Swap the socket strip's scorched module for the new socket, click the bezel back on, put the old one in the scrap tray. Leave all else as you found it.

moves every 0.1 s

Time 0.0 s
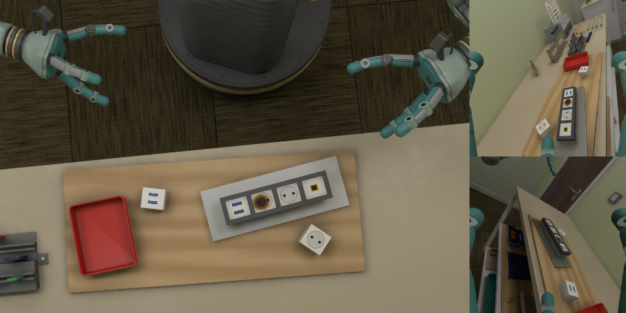C585 R440787312596507472473489404142t500418647i571541647m429541647e366772397 L560756289415513449448495585142t500582647i571459647m429459647e623809353

R500499501 L500499501
B502499504
B506496516
B512491532
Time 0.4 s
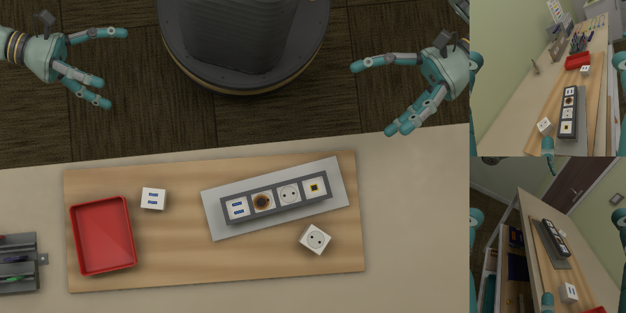C585 R442787310596507475476489404142t500418647i571541647m429541647e366772394 L563756290417512446445495584142t500582647i571459647m429459647e623809354

B518487547
B523485559
B527483567
B529481573
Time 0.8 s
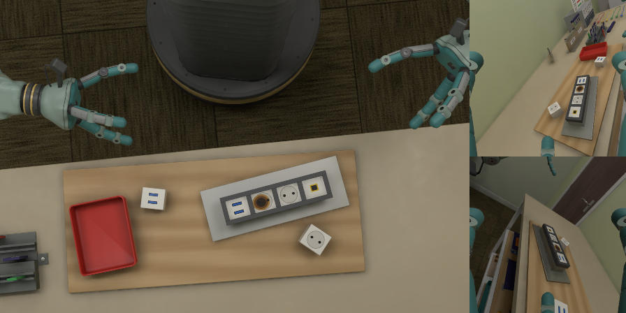C585 R451787291599507492493489401142t500418647i571541647m429541647e363772363 L574756292427513433432495573142t500582647i571459647m429459647e622809366

B530481574
B528482571
B525484564
B521486555
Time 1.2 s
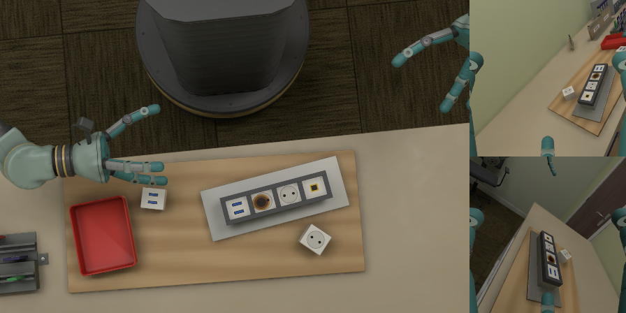C585 R466787272599507512513489401142t500418647i571541647m429541647e365772325 L586756298442513419418495558142t500582647i571459647m429459647e619809381

B516489542
B510493526
B504497511
hold
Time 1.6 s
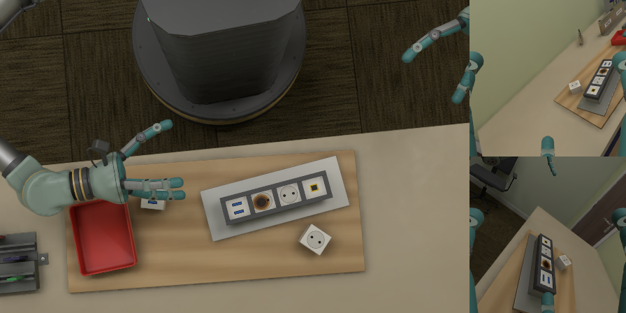C585 R472787267598507519519489403142t500418647i571541647m429541647e368772309 L590756301448513416415495552142t500582647i571459647m429459647e616809387

hold
hold
hold
hold
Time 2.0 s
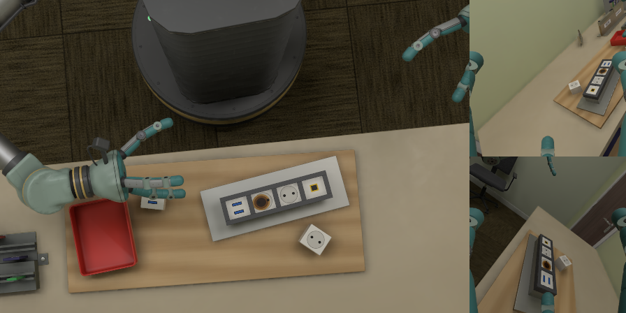C585 R472787268598507518519489402142t500418647i571541647m429541647e368772309 L590756301448513416415495552142t500582647i571459647m429459647e616809387

hold
hold
hold
R500498501
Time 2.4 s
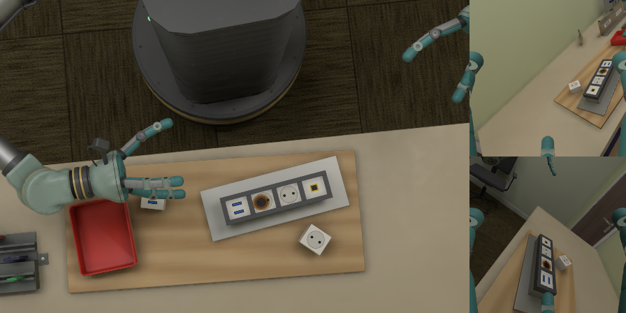C585 R472787268598507518519489402142t500418647i571541647m429541647e368772309 L590756301448513416415495552142t500582647i571459647m429459647e616809387

R501498499499501499500
R503495497499502499500
R505493494498504497500
R508489491497505496500
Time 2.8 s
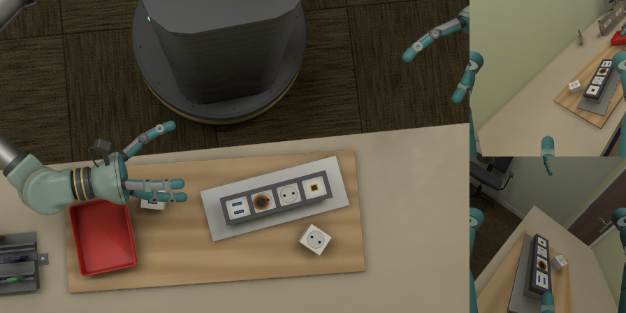C585 R473785266599505515516487402142t500418647i571541647m429541647e368772309 L590756301448513416415495552142t500582647i571459647m429459647e616809387

R510486488496507495500
R512483485496508494500
R513480482495510494500e505502495
R513478479495512493500e506500493
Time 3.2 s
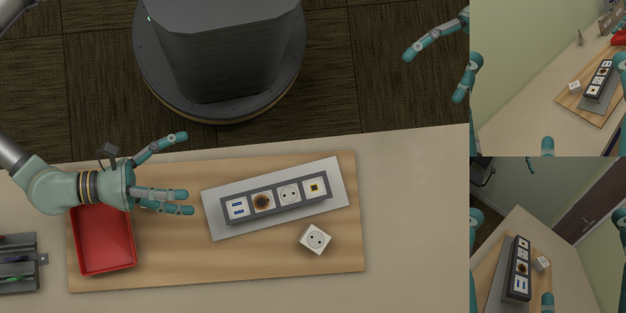C585 R477780260600499506505481402142t500418647i571541647m429541647e370774308 L590756301448513416415495552142t500582647i571459647m429459647e616809387

R513475476495514493500e506500493
R513474474496516492500e507502493
R513473472496517493500e508504493
R511473469497519493500e509504492
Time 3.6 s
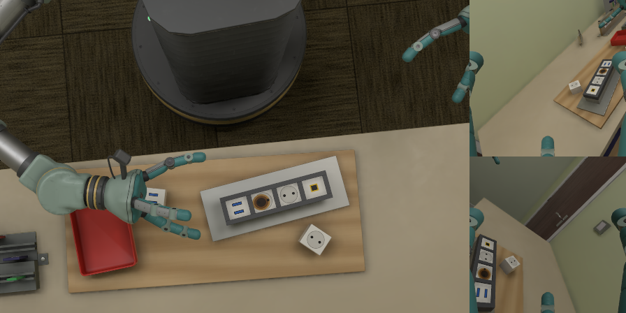C585 R482771250599491487485476404142t500418647i571541647m429541647e372774306 L590756301448513416415495552142t500582647i571459647m429459647e616809387

R510474468498520494500e510506492
R508476468499520495500e510506492
R506478468501521496500e510505492
R503482469503521498500
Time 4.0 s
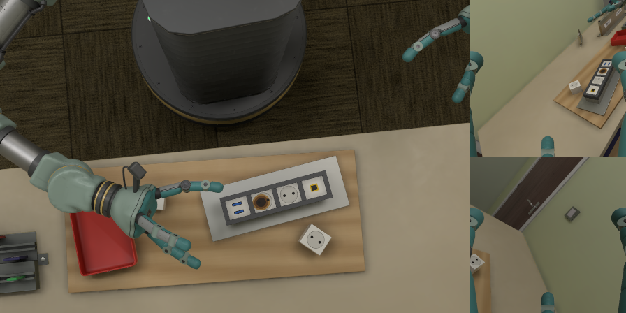C585 R484763237592485464461477411142t500418647i571541647m429541647e375775303 L590756301448513416415495552142t500582647i571459647m429459647e616809387

R502486470504521499500
R500491472506520501500
R499496475508520503500e512506491
R498501479510518506500e512505491
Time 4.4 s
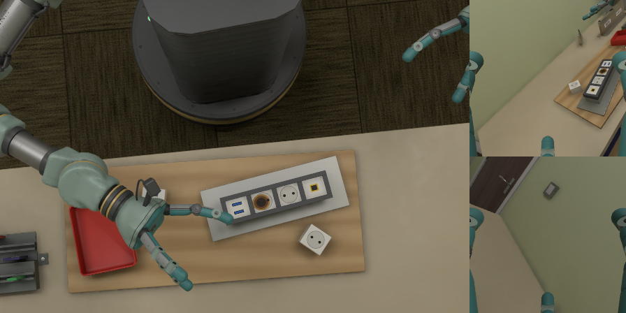C585 R484760227581490442441483421142t500418647i571541647m429541647e378776300 L590757301448513416415495552142t500582647i571459647m429459647e616809387

R498506484511517508500e513506491
R499512488513514510500e513505491
R499516493514513511500e513504491
R499519498516510512500e513504491
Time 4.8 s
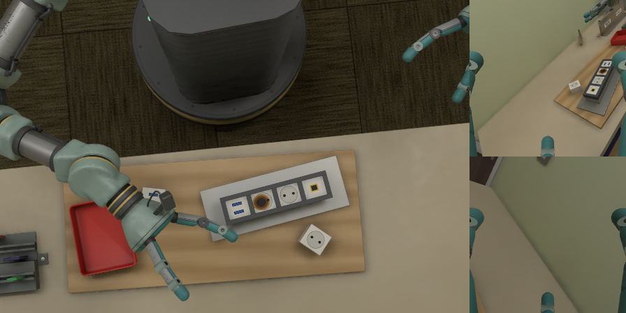C585 R484766222570509429431487429142t500418647i571541647m429541647e382778297 L590756301448513416415495552142t500582647i571459647m429459647e616809387

R499522504516508513500e514503491
R499523510516505514500e513503492
R498524515516503516500e513503492
R498524519515501516500e513502492
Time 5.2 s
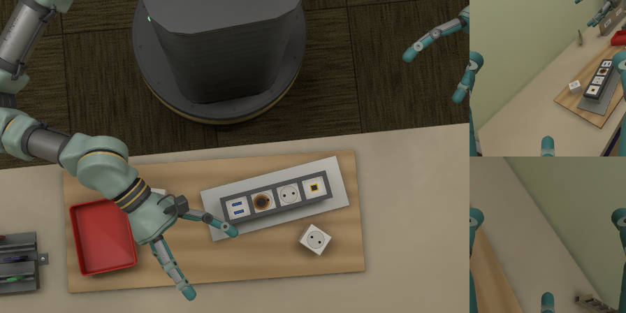C585 R483775225563533430428489431142t500418647i571541647m429541647e386779295 L590756301448513416415495552142t500582647i571459647m429459647e616809387

R498522521514499517500e513502492
R498520523513497516500e512501493
R497517525512496516500e512501493
R496516525510495516500e510501494
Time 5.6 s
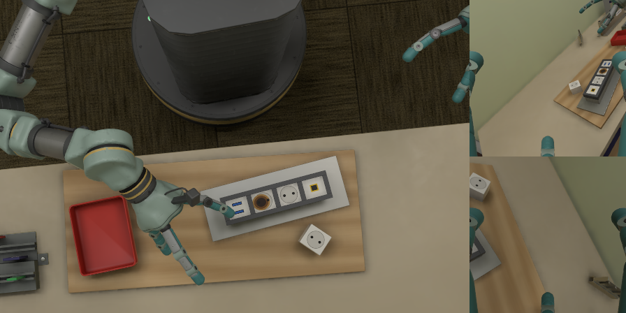C585 R483783233556555438433487427142t500418647i571541647m429541647e390780293 L590756301448513416415495552142t500582647i571459647m429459647e616809387

R495513525509493516500e511502494
R495511523507493515500e510501494
R494508521506493513500e509501495
R495507519505493512500e509501495
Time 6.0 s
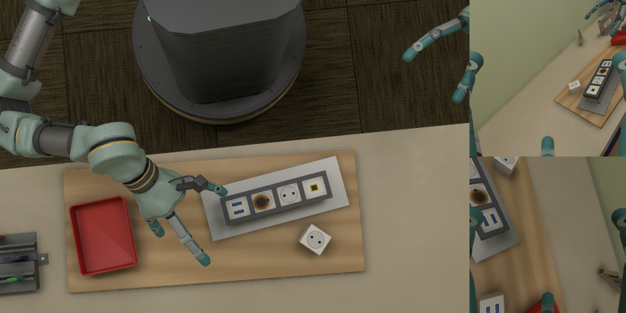C585 R481787241550569448442482421142t500418647i571541647m429541647e393780291 L590757301448513416415495552142t500582647i571459647m429459647e616809387

R495505517504493511500e508501496
R495503515503494509500e506501497
R496503512502495507500e504501498
R496502510501496506500e505501498
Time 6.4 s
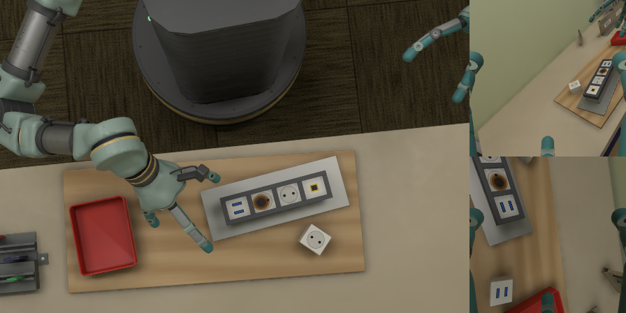C585 R480789246546576454450479416142t500418647i571541647m429541647e395781290 L590756301448513416415495552142t500582647i571459647m429459647e616809387

R497501507501497504500e504501498
R498499504501498503500e503501498
hold
hold
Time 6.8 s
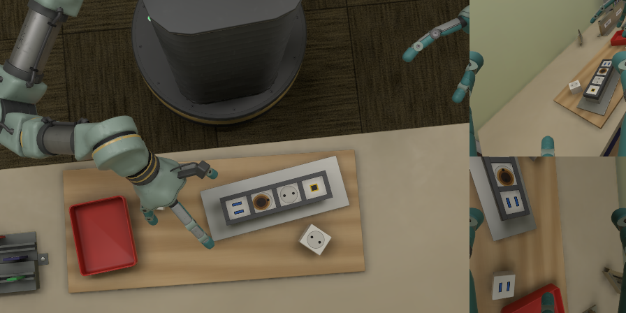C585 R479789247544578456453479415142t500418647i571541647m429541647e396781289 L590756301448513416415495552142t500582647i571459647m429459647e616809387

R499499501
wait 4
R498498502
R498497502
hold
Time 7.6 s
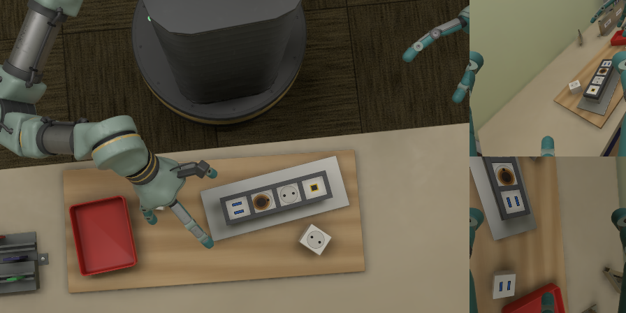C585 R479789247544578456453479415142t500418647i571541647m429541647e396780289 L590756301448513416415495552142t500582647i571459647m429459647e616809387

hold
R499499501
hold
Rt500501500i499500500m501500500 Lt500499500i499501500m501500500
R499500501499497499500t500509500i492496500m508496500 L494502497503500501500t500491500i492505500m508505500
R499502500498492498500t500512500i490494500m510494500 L485506491508500503500t500488500i490506500m510506500
R499505499497485497500t500511500i491494500m509494500 L475512484513500505500t500489500i490506500m510506500
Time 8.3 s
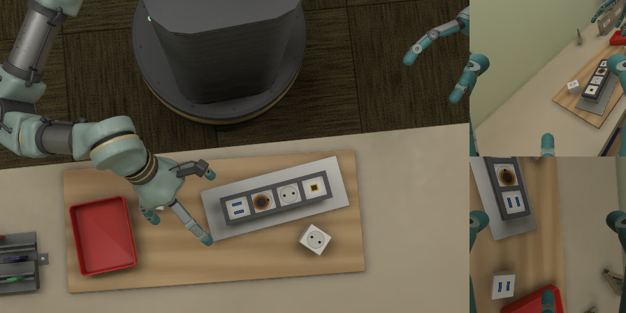C585 R479789248546577457455478413132t500426647i564537647m436537647e395781290 L588758300447515416415492552132t500574647i564463647m436463647e617808386

R499507497497481496500t500508499i491495499m509495499 L467516479517501506500t500492500i490505500m509505500
R499509497496478496500t500506500i491495500m509495500 L463519476520501507500t500494500i490505500m510506500
R499509497496478496500t500505500i491495500m509495500e500523511 L461520475521501508500t500495500i490505500m510506500e508485470
R499509498496477495500t500506500i490494500m510494500 L461521475521500508500t500495500i491506500m510505500e505486465
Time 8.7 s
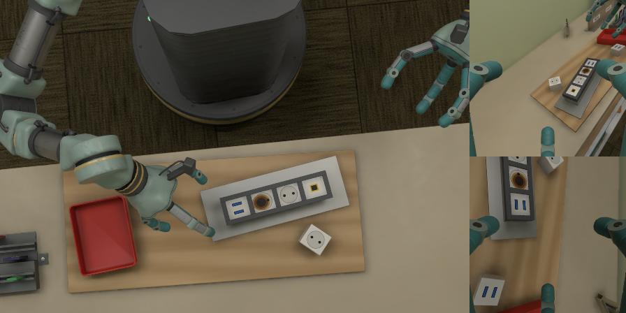C585 R479792247559574466476476406109t500435647i553531647m447531647e393788294 L576764292445529422417474549109t500565647i552469647m447470647e620803380

R500508498496477495500t500507500i490494500m510494500 L461521475521500508500t500493500i492505500m508505500e501489459
R500508497496477495500t500508500i490494500m510494500 L461521475521500508500t500492500i496502500m504502500e497490456
R500508497496477496500t500508500i490494500m510494500 L461520474521501508500t500492500i497502500m503502500e493493453
R500508497496477496500t500508500i496498500m504498500 L462520474521501508500t500501500e488495452
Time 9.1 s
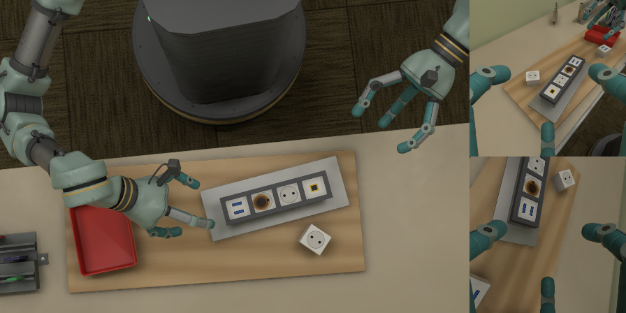C585 R480795246569569479498473404089t500443647i543525647m457525647e395794296 L565772284442541430420457542093t500557647i546473647m454473647e620800365

R500509497495477496500t500508500i496498500m504498500 L461521474521501508500t500494500i486508498m514508498e484498452
R501509497496477495500t500508500i498499500m502499500 L461521475521501508500t500499500i499500500m501501500e480500453
R501509497496477495500t500501500 L461521475521501508500t500495500e477501454
R501508497496477495500t500509499i485491497m515491497 L462520475521501508500e474502455
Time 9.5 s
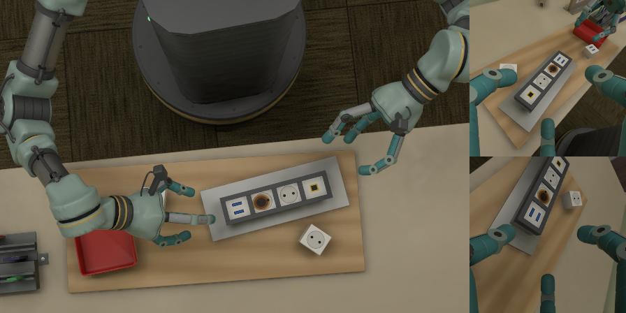C585 R480799245577564499526468409075t500453647i538522647m462522647e399796295 L550781274436552444426439528084t500553647i541476647m459476647e613799349

R501508497495477496500t500504500i499499500m501499500 L462521474521500508500m497498500
R501507498496479496500t500512498i488493497m512493497 L462521474521500508500i501500500
R501506498496481497500t500500501i506504501m494504501 L462521474521500508500
R500504499497487498500 L462521474521501508500
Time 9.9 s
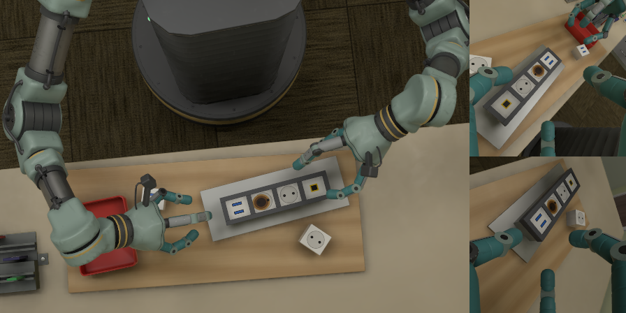C585 R481802244578561516546462420056t500461646i530517645m470517645e404795292 L536789265430559459433427510087t500552647i544474647m456475647e604800336

R500502500498493499500t500496501 L462521474521501508500
L462524475521501507500
R500499502500499500500 L463528476520500507500e461505472
Ri501500500m499500500 L471534481515500506500e467510483
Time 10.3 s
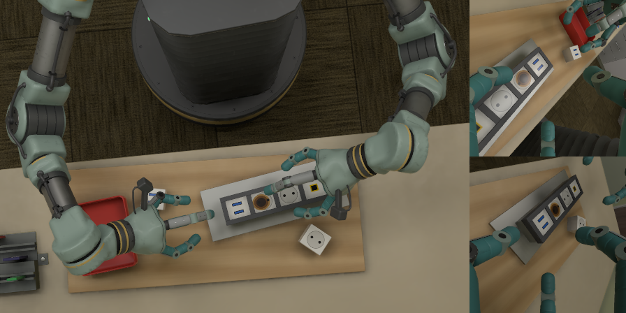C585 R481803244577560520551460424069t500457647i537522647m463522647e406794291 L523797257424561475439421492087t500552647i544475647m456475647e592800325

L483539489509500504500e476516496
L494533496
L500519500
R501498501
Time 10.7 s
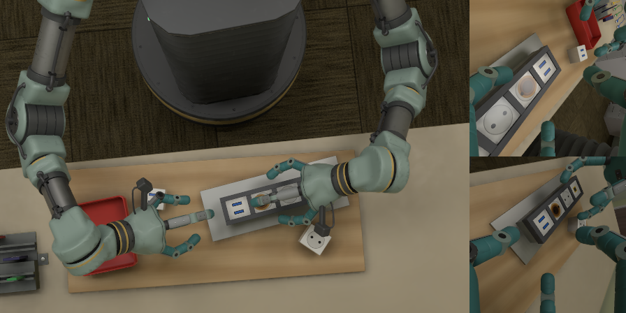C585 R481803244577560520551460424070t500457647i537521647m463521647e406794291 L518809254422560481442420485087t500552647i544475647m456475647e586805324

hold
hold
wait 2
L500498502
R501498502 L500497502
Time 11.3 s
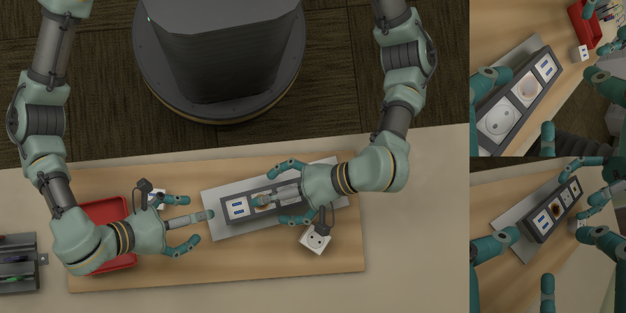C585 R481803244577560520551460424070t500457647i537521647m463521647e406794291 L518809254422560480442420485087t500552647i544475647m456475647e586805325

L500497502
hold
hold
hold
L502509501500499500500i499501500m501501500
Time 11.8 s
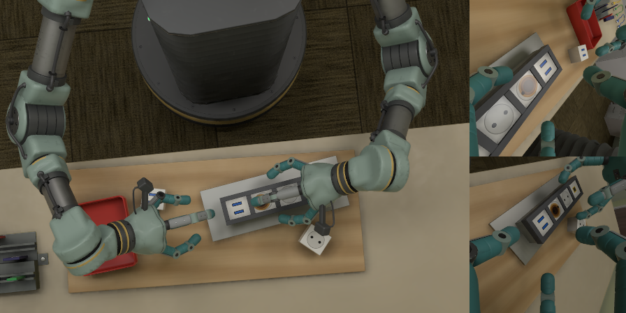C585 R481803244577560520551460424070t500457647i537521647m463521647e406794291 L518809254422560480442420485087t500552647i544475647m456475647e586805325

L504519500t500491499i488507499m512507499
L504528500t500497500i497501500m503502500
R501499501 L502528501t500490498i488506498m512507498
L500519501t500501500i504498500m496498500
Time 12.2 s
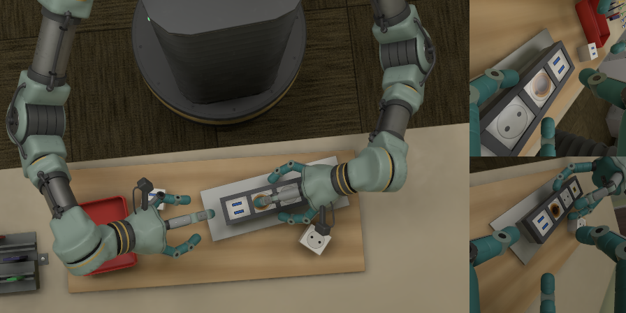C585 R481803244577560520551460424070t500457647i537521647m463521647e406794291 L520817254422560480442420485073t500546647i537478646m462478646e586808327

L500509502i504498500
Li506496501m494495501
L500499501t500502500
Lm499499500
Lt500496500i496502500m504502500
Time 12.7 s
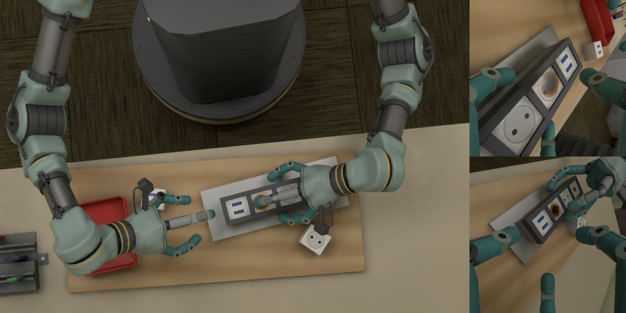C585 R481803244577560520551460424070t500457647i537521647m463521647e406794291 L519819254422560480442420485080t500547646i541476647m458476647e586809328

Lt500488500i490506500m510506500
Lt500488500i490506500m510506500
Lt500489500i489506500m511506500
Lt500499500i496502499m505502499
